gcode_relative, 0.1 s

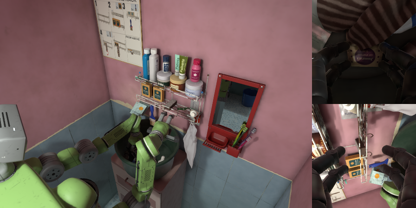R 577 -301 1450, 96 5 -28, -28 5 -96, 60, tips 19 -38 147, 18 38 146, -18 38 146, -18 -37 146. L 644 -66 1076, 0 0 -100, -90 43 0, 47, tips 18 32 146, 18 -31 146, -18 -31 146, -18 35 146. Base. Camera -88 -542 2055, 75 34 -57, 41 -91 -1

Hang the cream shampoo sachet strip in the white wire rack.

T1 G91 G1 X0.0 Y0.0 Z0.0 A0.0 B0.0 C0.0 S60.3
T2 G91 G1 X0.1 Y0.0 Z1.7 A0.0 B0.0 C0.0 S32.2
T2 M100 (thumb) 0.0 -1.0 -0.5
T2 M100 (index) 0.0 1.0 -0.5
T2 M100 (middle) 0.0 1.5 -0.5
T2 M100 (ring) 0.0 -1.5 -0.9
